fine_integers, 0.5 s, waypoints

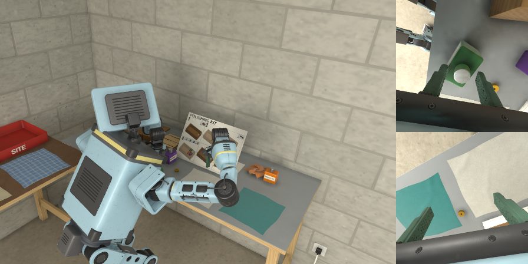R 411 -329 193, 0 0 -100, 1 100 0, 110. L 306 25 85, 1 0 -100, 97 25 1, 52. Base. Camera -644 -1161 1137, 64 60 -48, 70 -71 6
41070,-32926,19270,111,31373,-52,11000,30605,2463,8531,19205,24803,89,5235,0,0,0

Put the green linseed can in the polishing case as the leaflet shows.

41069,-32926,19275,112,31373,-52,11000,30514,2533,8492,19204,24803,86,3735,-7,-21,0
